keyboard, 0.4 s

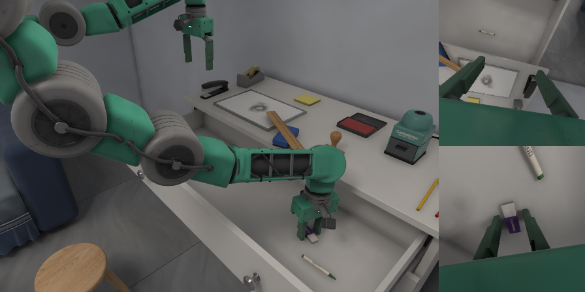R 235 646 552, 0 100 0, -93 0 -36, 41. L -73 290 970, 0 100 0, -64 0 77, 104. Camera 648, -1 54 84, 100 1 0

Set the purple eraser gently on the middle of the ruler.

R> x25
